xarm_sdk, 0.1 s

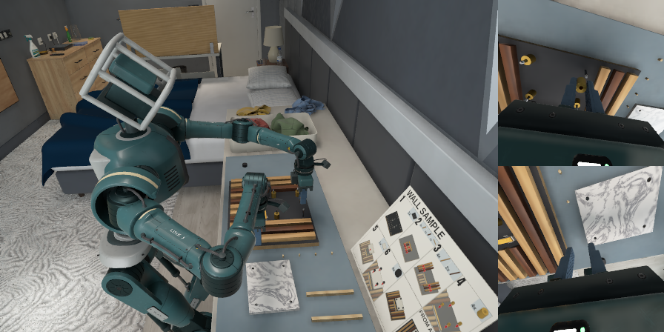R 378 -135 122, 0 0 -100, -1 -100 0, 27. L 558 64 108, 0 0 -100, -1 -100 0, 18. Base. Camera 355 -888 858, 1 85 -53, 100 -4 -5
right.set_servo_cartesian([378.0, -135.0, 121.9, 179.7, 0.0, -0.6])
right.set_gripper_position(211)
left.set_servo_cartesian([558.2, 64.1, 108.2, -179.9, 0.2, -0.5])
left.set_gripper_position(137)
base.move(0.0, 0.0, 0.0)

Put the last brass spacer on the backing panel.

right.set_servo_cartesian([378.0, -134.8, 122.0, 179.8, 0.1, -0.6])
left.set_servo_cartesian([560.8, 53.6, 97.0, -180.1, -0.1, -0.5])
left.set_gripper_position(4)
base.move(0.1, 0.2, 0.0)
